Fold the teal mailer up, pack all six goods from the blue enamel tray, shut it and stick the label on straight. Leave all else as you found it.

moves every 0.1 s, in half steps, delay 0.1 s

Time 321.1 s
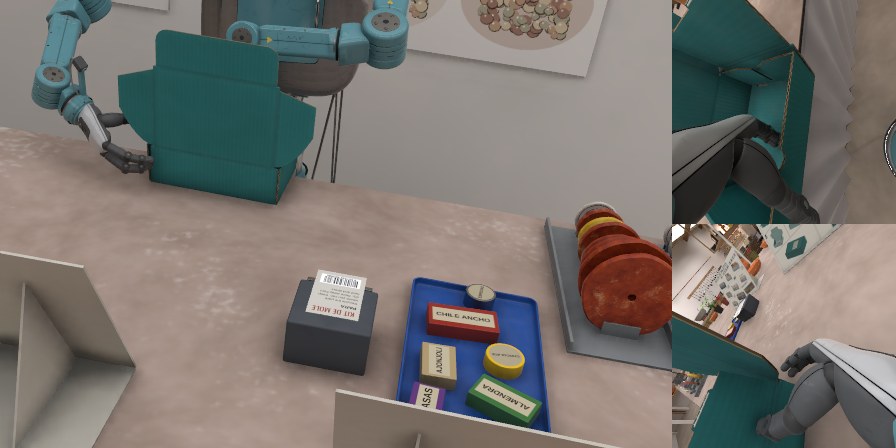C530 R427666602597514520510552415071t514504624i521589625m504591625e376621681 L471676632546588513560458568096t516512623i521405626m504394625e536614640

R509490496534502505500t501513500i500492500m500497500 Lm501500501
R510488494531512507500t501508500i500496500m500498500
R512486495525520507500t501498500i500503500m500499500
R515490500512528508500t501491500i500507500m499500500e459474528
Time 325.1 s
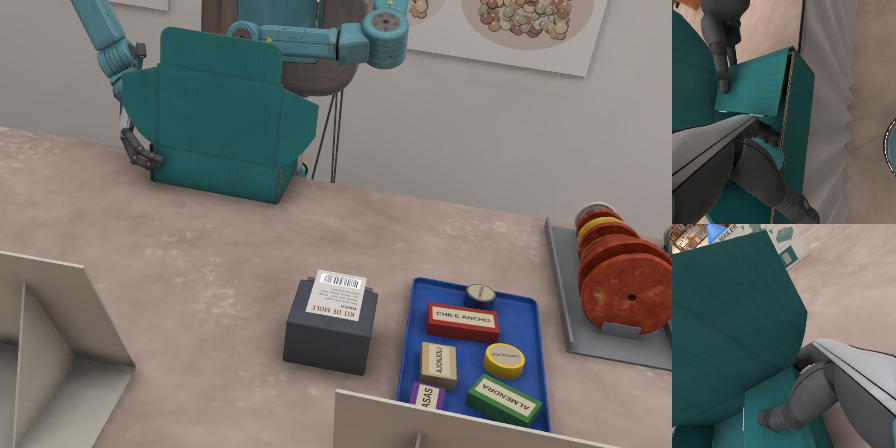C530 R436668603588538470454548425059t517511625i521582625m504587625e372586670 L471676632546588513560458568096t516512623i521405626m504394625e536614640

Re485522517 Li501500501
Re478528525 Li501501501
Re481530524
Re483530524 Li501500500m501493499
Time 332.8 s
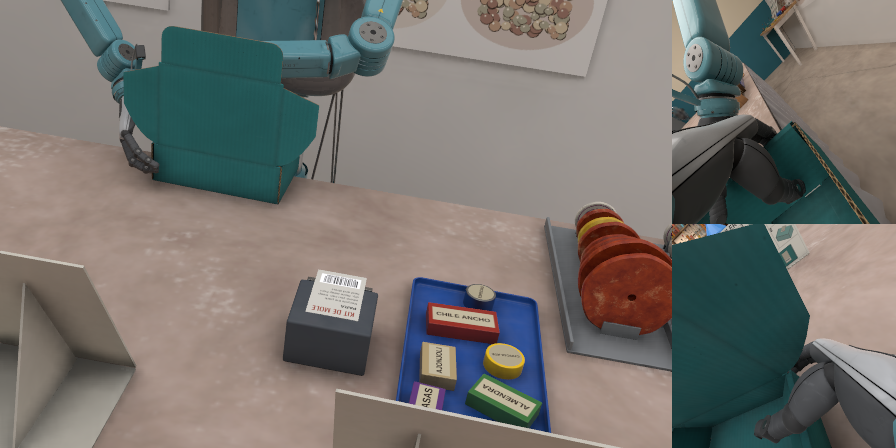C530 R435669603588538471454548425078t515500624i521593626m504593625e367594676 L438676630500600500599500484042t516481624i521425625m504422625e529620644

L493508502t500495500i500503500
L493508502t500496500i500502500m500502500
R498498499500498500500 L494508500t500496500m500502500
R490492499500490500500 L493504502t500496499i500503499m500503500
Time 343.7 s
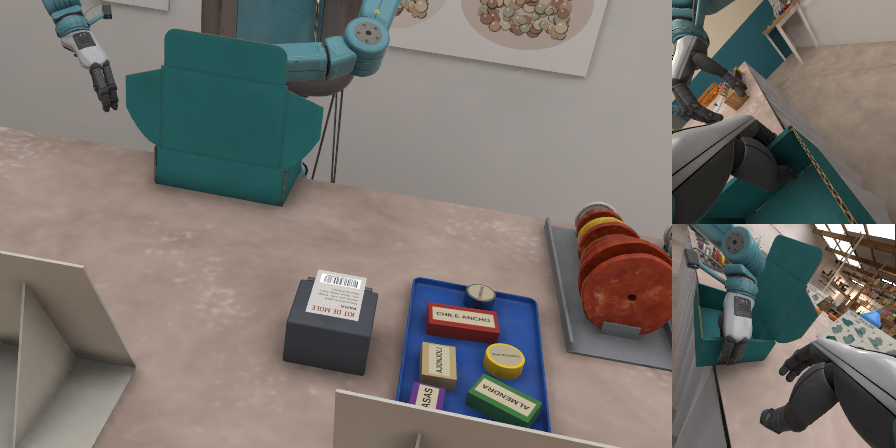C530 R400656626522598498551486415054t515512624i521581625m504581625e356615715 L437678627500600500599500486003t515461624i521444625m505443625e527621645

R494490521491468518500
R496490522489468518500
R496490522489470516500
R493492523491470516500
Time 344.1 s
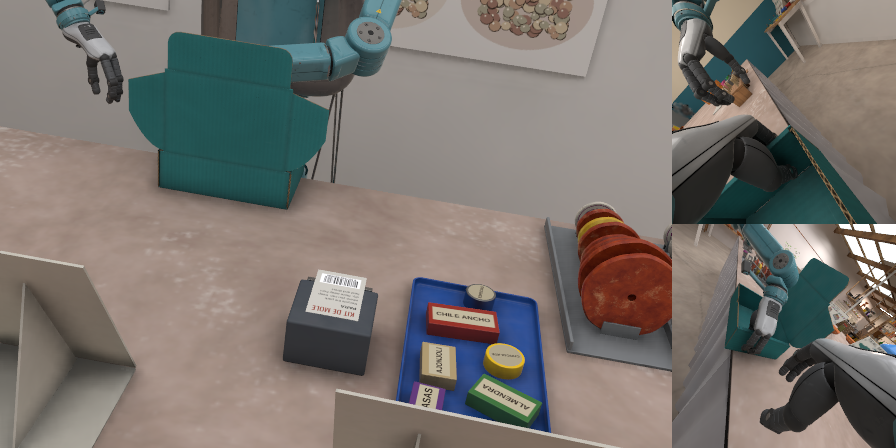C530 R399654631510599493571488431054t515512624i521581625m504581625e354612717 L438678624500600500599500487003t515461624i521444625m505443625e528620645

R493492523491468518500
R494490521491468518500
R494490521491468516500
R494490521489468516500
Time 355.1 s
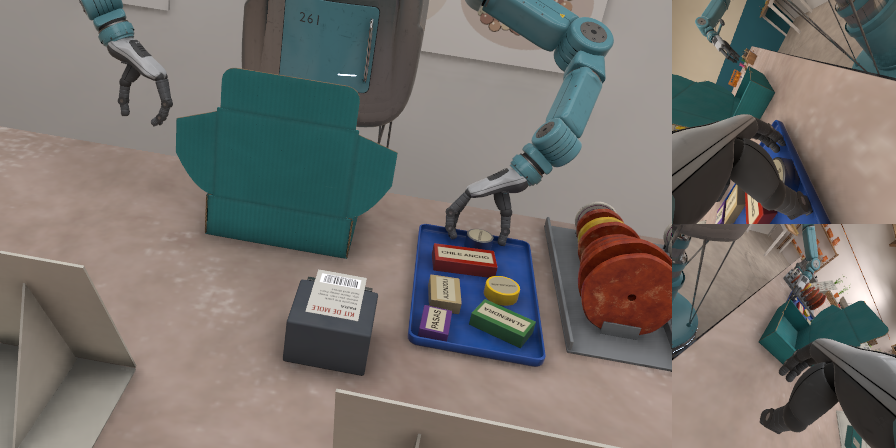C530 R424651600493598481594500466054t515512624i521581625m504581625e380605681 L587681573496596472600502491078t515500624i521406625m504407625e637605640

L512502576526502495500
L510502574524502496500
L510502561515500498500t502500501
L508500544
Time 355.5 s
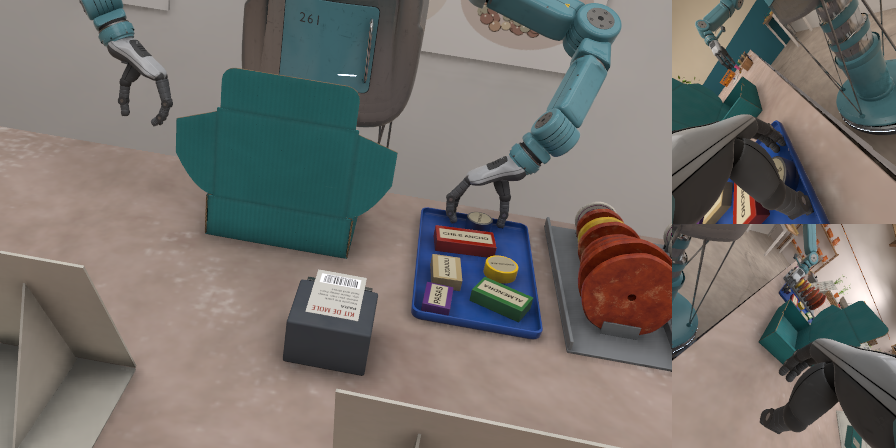C530 R424651599493598481594500466054t515512624i521581625m504581625e380605681 L590681591498600490600501491079t516500624i521406625m504407625e641598647

L503492518i500501501
L499476498
L495444480t500498500i499503500m500501500
L496424476t499491500i499507500m500503500
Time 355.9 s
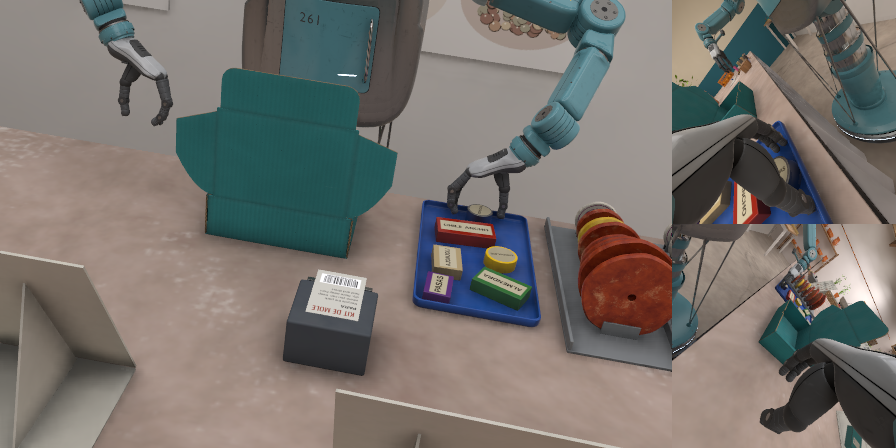C530 R424651600493598481594500466054t515512624i521581625m504581625e380605681 L590679595499600492600501492078t517500625i522407626m504407625e642596648

L499444483t498501499i500499499m500499500
Lt499503499m500499500
Li500496500m500498500
hold
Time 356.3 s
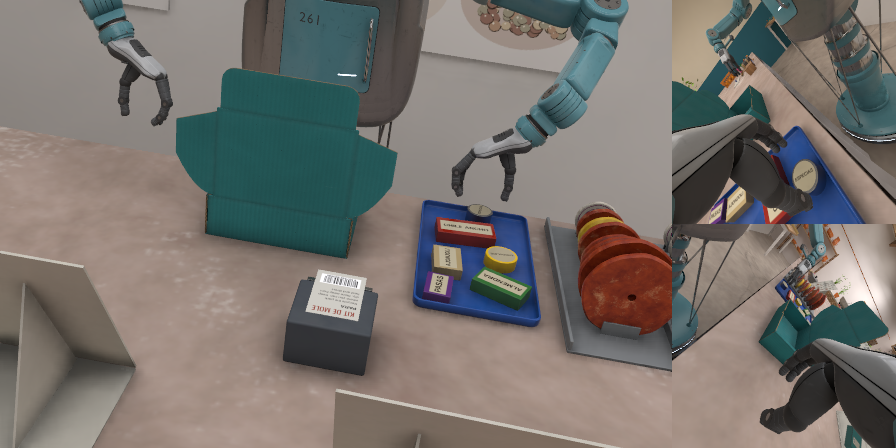C530 R424651600493598481594500466054t515512624i521581625m504581625e380605681 L590668591499600491600501491075t516498625i521408625m504407625e643592648

L499500498500498500500t500497500i500505500m500503500
L496500491500486500500t500494500i500505500m500505500
L492500483502472501500i500504500m500505500
L490500483501464502500t500490500i500505500m500503500
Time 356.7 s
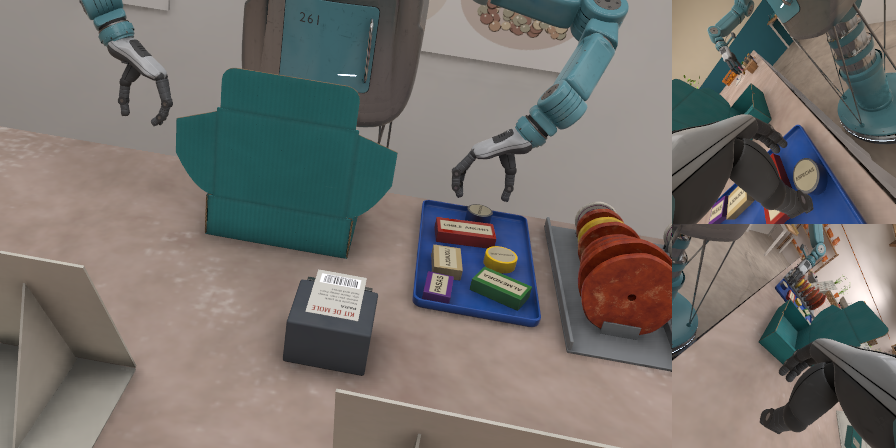C530 R424651600493598481594500466054t515512624i521581625m504581625e380605681 L590668590499600491600501496072t516497624i521411625m504409625e643592648

L492500483501462502500t500499500i500501500
L494500486502462501500
L494500486502462501500
L492500485501462502500
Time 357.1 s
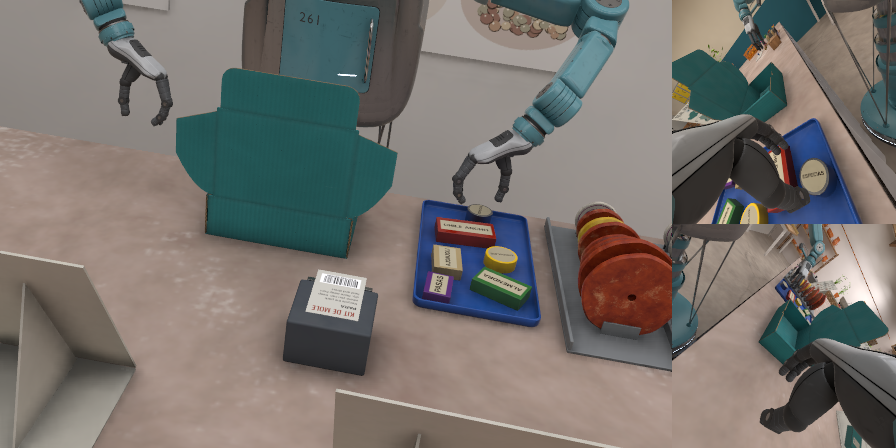C530 R424651600493598481594500466054t515512624i521581625m504581625e380605681 L588668587500600493597501523065t515492624i521413625m504412625e643591649

L492500485501462502500
L494500486501460502500
L494500486502460501500
L494500486502462501500
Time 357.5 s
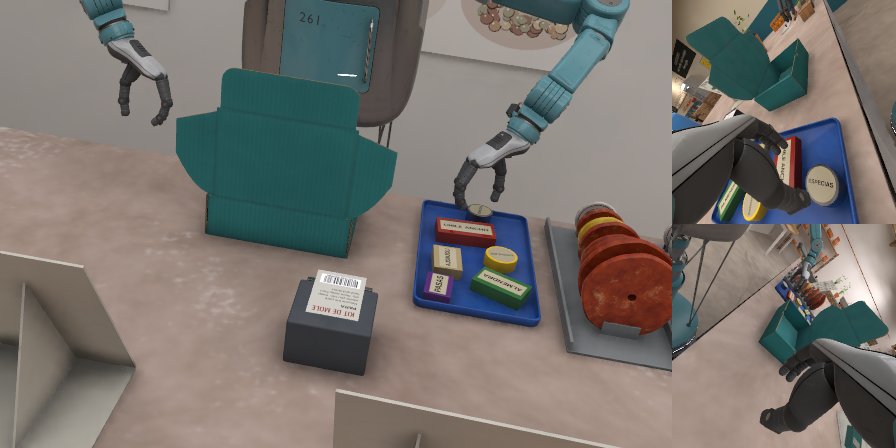C530 R424651600493598481594500466054t515512624i521581625m504581625e380605681 L586668584501600495587502550066t515494624i521413625m504412625e644590650

L492500485501462502500
L492500485501460502500
L492500485501460502500
L492500485502460501500
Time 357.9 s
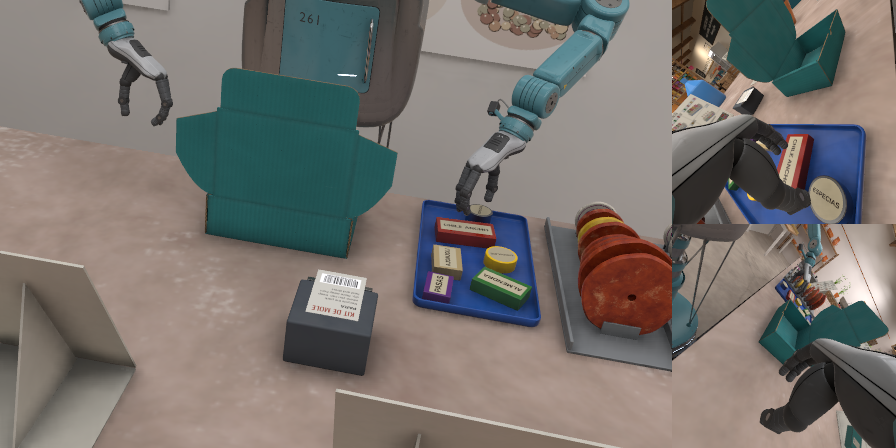C530 R424651600493598481594500466054t515512624i521581625m504581625e380605681 L585669581501600496569502573066t515494624i521413625m504412625e643591650

L494500486502460501500
L494500486499460502500
L494502484501462502500
L494502486502462501500
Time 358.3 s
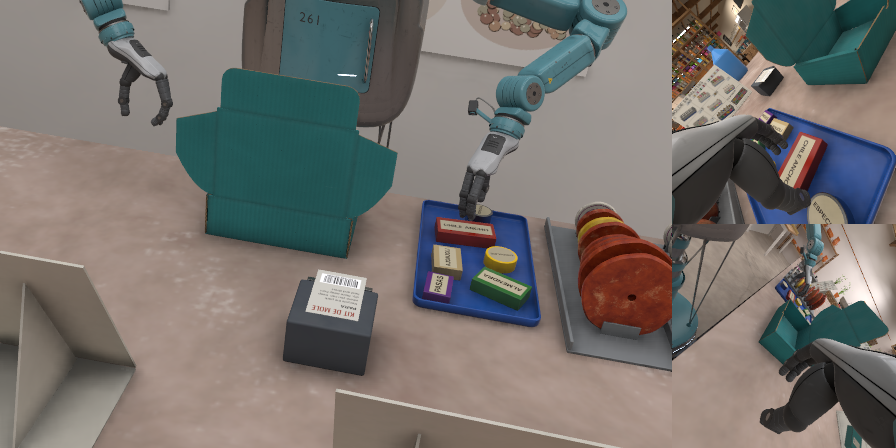C530 R424651600493598481594500466054t515512624i521581625m504581625e380605681 L583669578501600498545502589066t515494624i521413625m504412625e642595648

L492500483502462501500e489522480
L491500481502462501500
L491500481502466501500
L494502490500478500500
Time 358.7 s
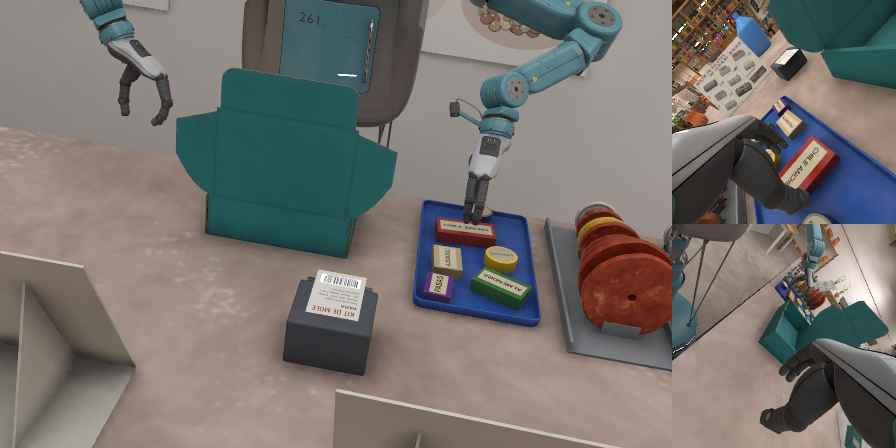C530 R424651600493598481594500466054t515512624i521581625m504581625e380605681 L582669574500600500515500599066t515494624i521413625m504412625e639602643

L499500496
L500500500
hold
L498504499
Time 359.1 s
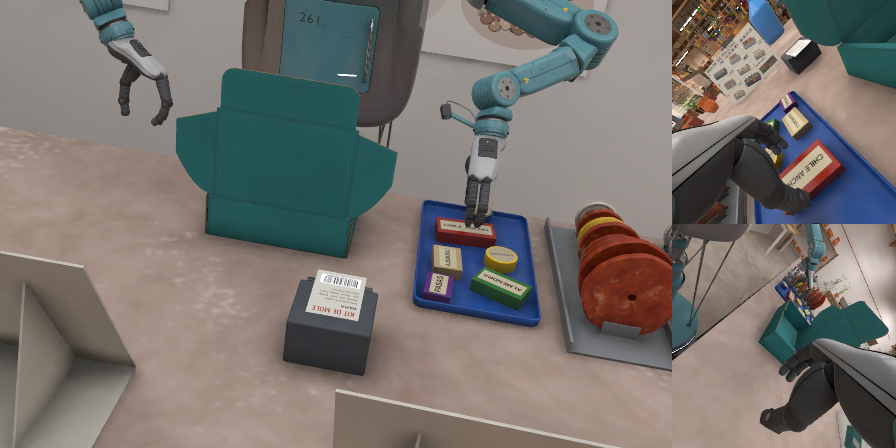C530 R424651600493598481594500466054t515512624i521581625m504581625e380605681 L581669573500600500508500600066t515494624i521413625m504412625e639603642

L498522501500496500500
L497542503500490500500
L499552504
L499550502
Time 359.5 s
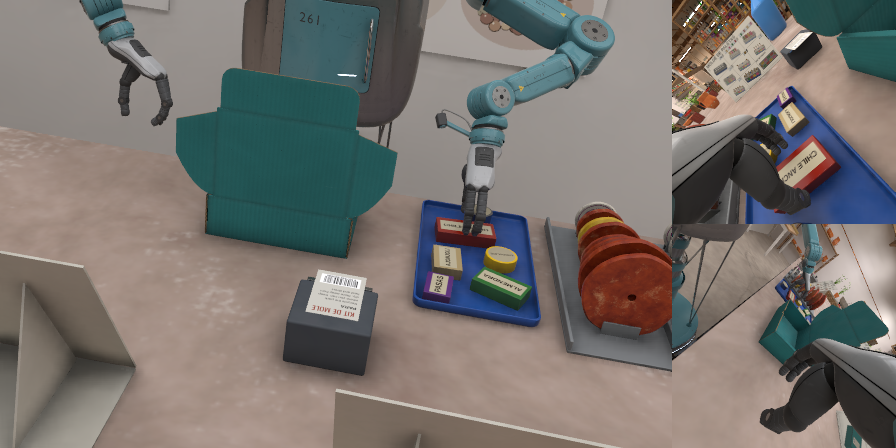C530 R424651600493598481594500466054t515512624i521581625m504581625e380605681 L581675573500600500504500600066t515494624i521413625m504412625e637606642

L499532502
hold
hold
Lt500497500i500503500m500503500
Lt500491500i500508500m500508500
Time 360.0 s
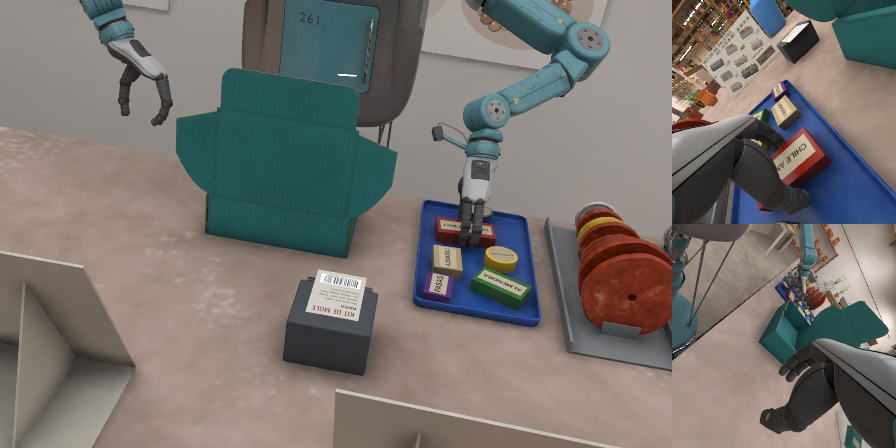C530 R424651600493598481594500466054t515512624i521581625m504581625e380605681 L581680573500600500504500600066t515494624i521413625m504412625e636609642

Lt500488500i500512500m500512500
Lt500493500i500507500m500508500
Li500502500m500499500
Lt500487499i500505499m500501499
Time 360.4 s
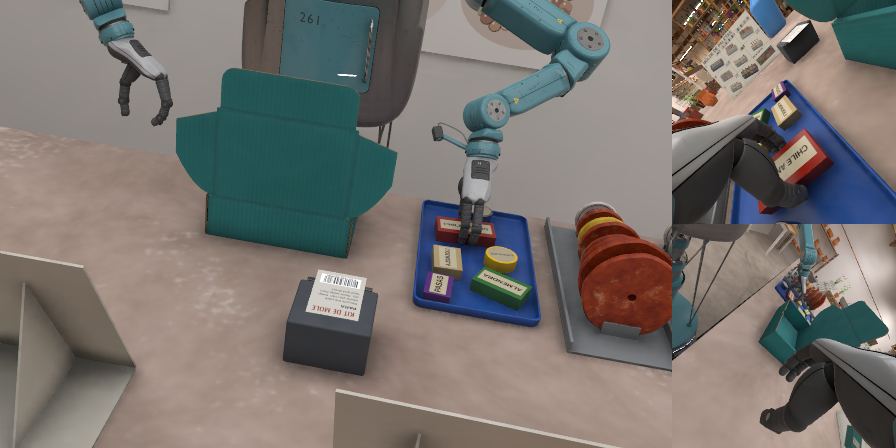C530 R424651600493598481594500466054t515512624i521581625m504581625e380605681 L581680573500600500504500600053t515488625i521421626m504420626e636609642

Lt501479497i500510499m500504499
Lt501481497
L500498500t501480496i499514498m500509498
L500488500t501481497i499515498
L500474500
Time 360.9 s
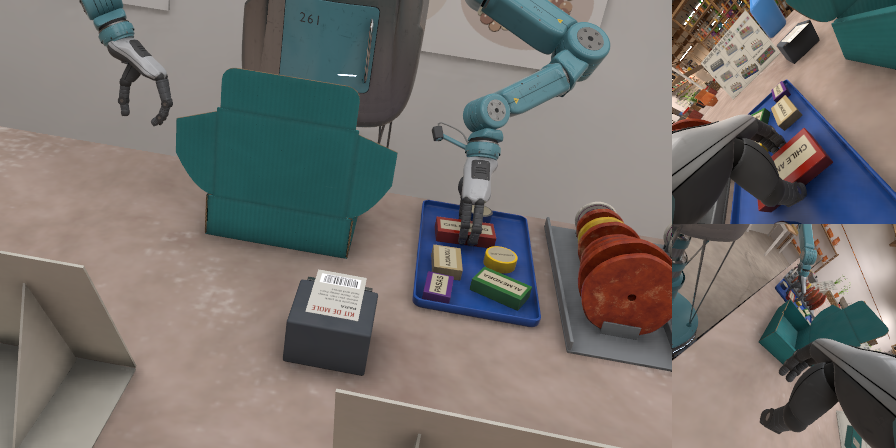C530 R424651600493598481594500466054t515512624i521581625m504581625e380605681 L581680573500600500504500600050t515485624i521420626m504419625e636609642

L500452500
L500438500
L501456498
L500484500
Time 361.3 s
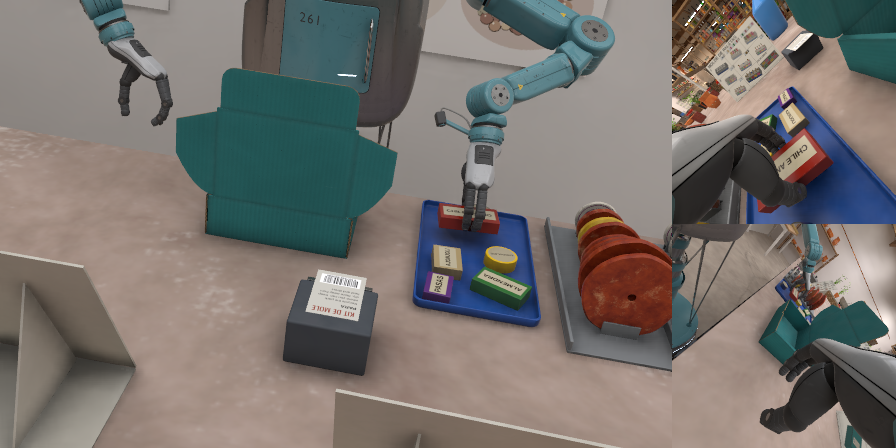C530 R424651600493598481594500466054t515512624i521581625m504581625e380605681 L581671573500600500504500600050t515485624i521421625m504420625e638605642

hold
hold
L472474503
L441450504500502500500
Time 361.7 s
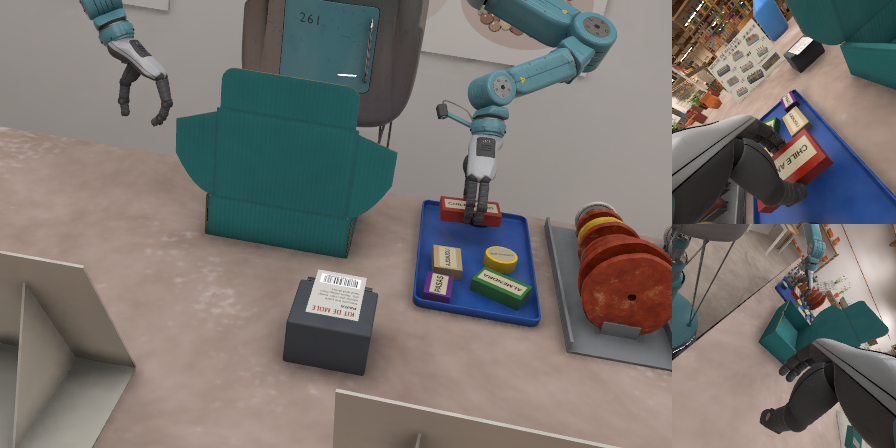C530 R424651600493598481594500466054t515512624i521581625m504581625e380605681 L581669573500600500504500600050t515485624i521421625m504420625e638604642

L415454507500506500500
L404472508502506501500e453544447
L400480509502504501500e440546439
L400482509500504500500
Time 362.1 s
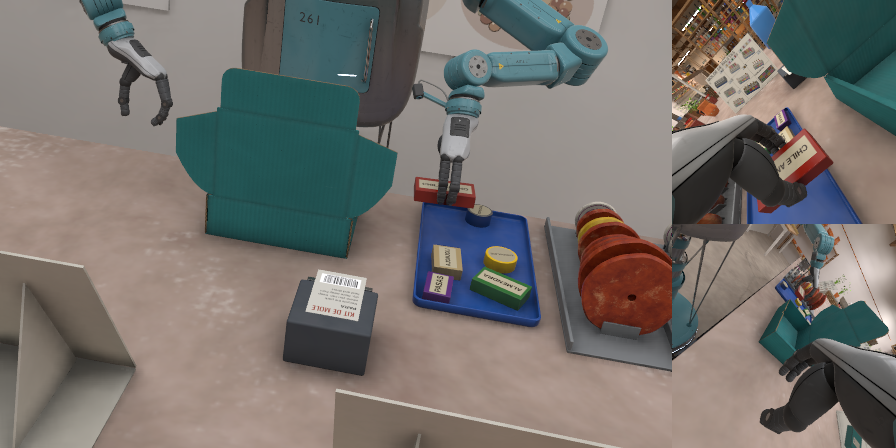C530 R424651600493598481594500466054t515512624i521581625m504581625e380605681 L565660574500600500507500600050t515485624i521421625m504420625e631611634

L398482508500506500500
L398482507500506500500
L399488505500504500500
L398494502500504500500
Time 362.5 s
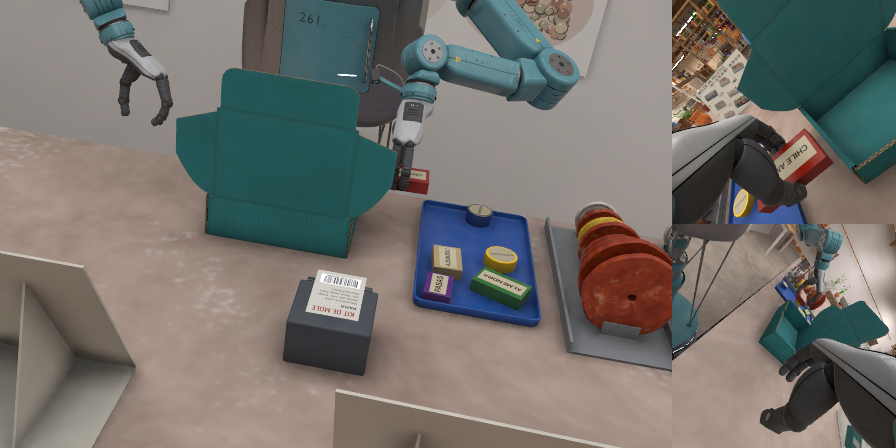C530 R424651600493598481594500466054t515512624i521581625m504581625e380605681 L543657576500600500510500599050t515485624i521421625m504420625e615620621

L398498500500506500500e408518457
L399500498e408510464
L405512498499504502500e413514475
L415524499e425516487
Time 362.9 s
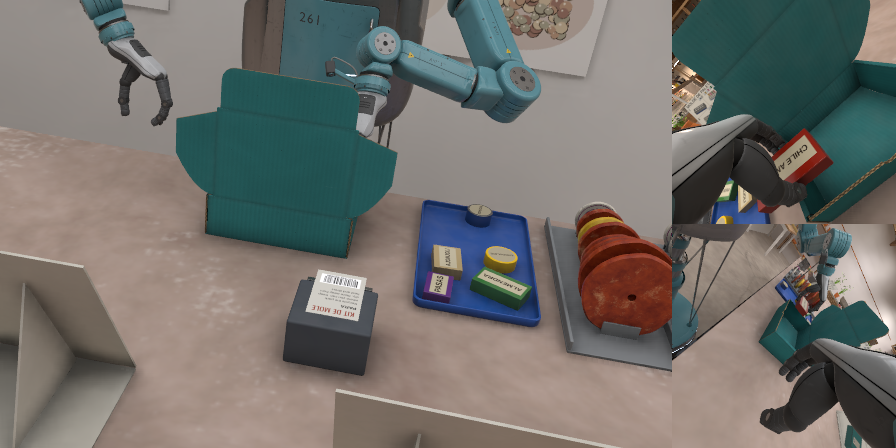C530 R424650599493598481594500466054t515512624i521581625m504581625e380605681 L521656576500600500513499599050t515485624i521421625m504420625e595625612

L448518500
hold
hold
hold
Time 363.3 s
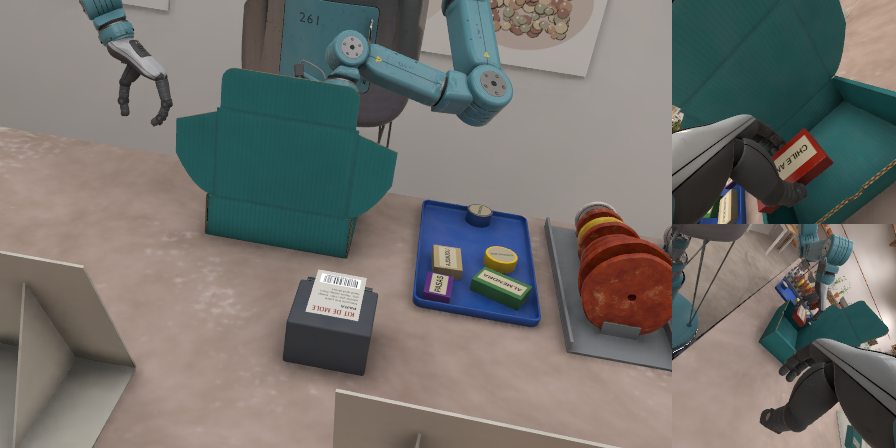C530 R424651600493598481594500466054t515512624i521581625m504581625e380605681 L509659576500600500515500599050t515485624i521421625m504420625e584627610

hold
hold
L500536500
L500572500
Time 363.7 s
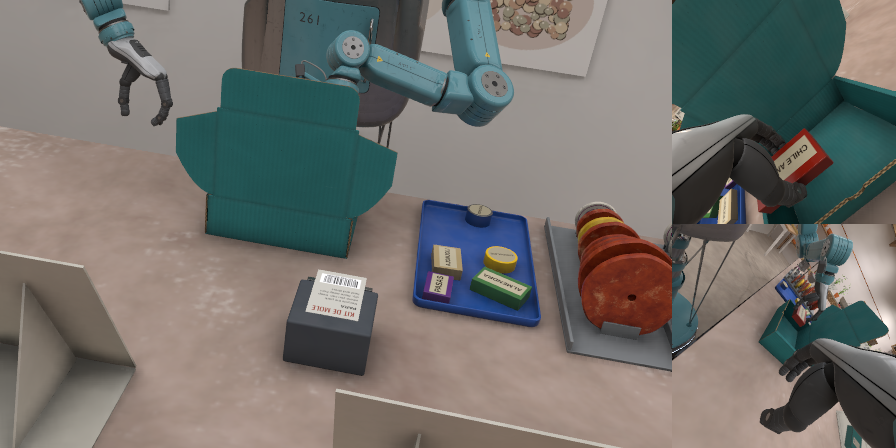C530 R424651600493598481594500466054t515512624i521581625m504581625e380605681 L509660576499600500515500599050t515485624i521421625m504420625e584627610

L500586500498498499500
L500580500498498499500
L500560500
L502538501t501485498i500510499m500506500e502506507
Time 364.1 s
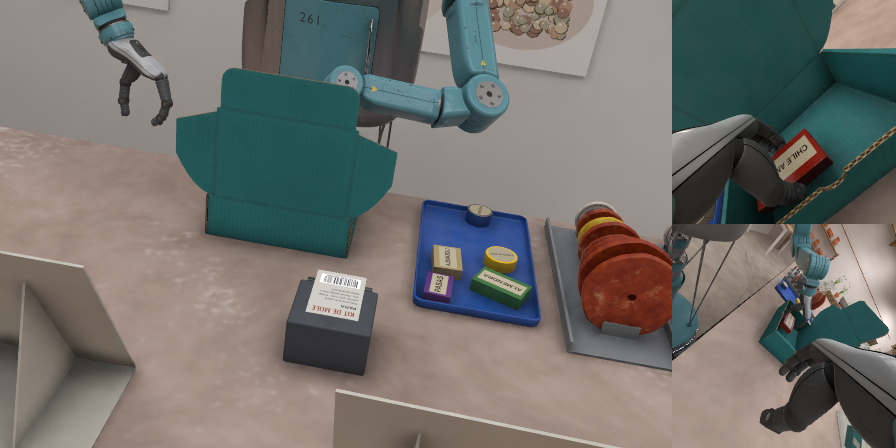C530 R424651600493598481594500466054t515512624i521581625m504581625e380605681 L509677576500600500514500599050t515485624i521421625m504420625e585633615

L502518501t500495500i500503500m500502500
Lt500501500i500499500m500499500
Lt500501500i500499500
Lt500501500i500498500m500498500
Lt500502500i500498500m500498500
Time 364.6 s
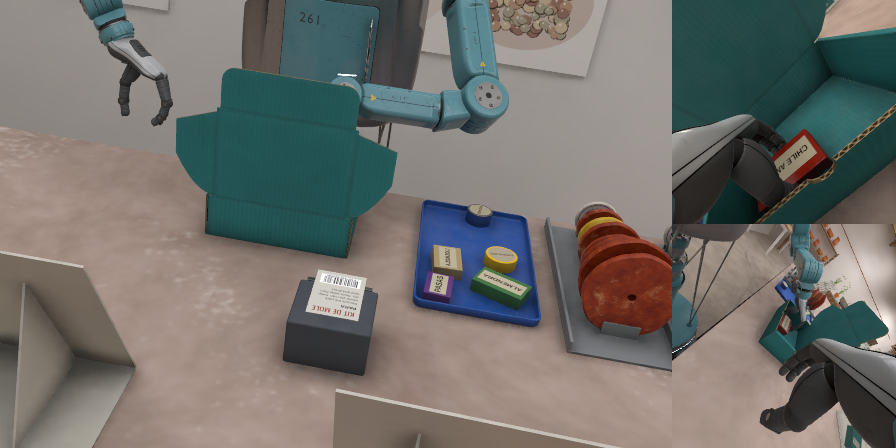C530 R424651600493598481594500466054t515512624i521581625m504581625e380605681 L509681576500600500514500599055t515488625i521418626m504418625e585634616

Lt500505500i500495500m500495500
Li500496500m500497500
Lt500503500i500498500
hold
L500492500
L498454499
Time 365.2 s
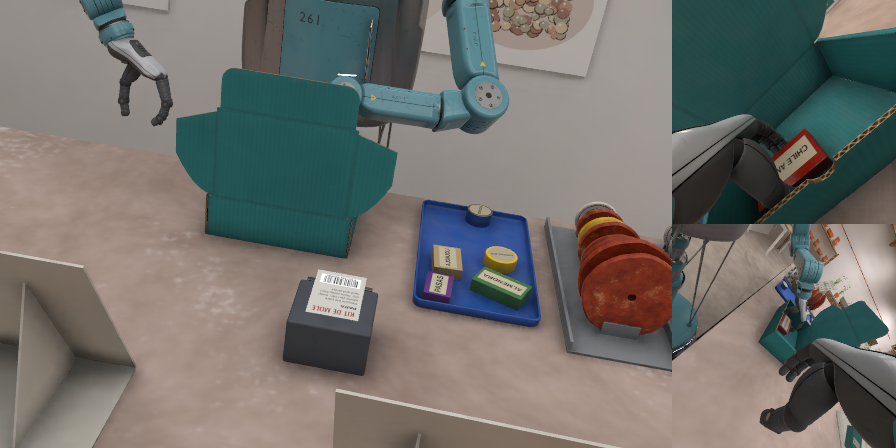C530 R424651600493598481594500466054t515512624i521581625m504581625e380605681 L509681576500600500514500599063t515492625i521414626m504414625e585634616

L500414500t500499500
L509396496500502500500
L525404493502504499500e520460472
L555434482502508499500e552460486
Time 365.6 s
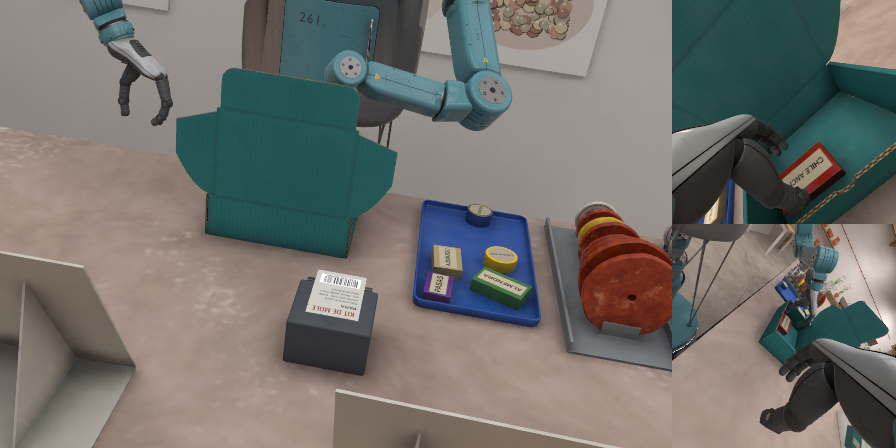C530 R424651600493598481594500466054t515512624i521581625m504581625e380605681 L510665575500600499514501599063t515492625i521414626m504414625e585630612

L584466474500512500500e586466506
L600486470500512500500e600470522
L603496467500512500500e599468532
L602502469500512500500
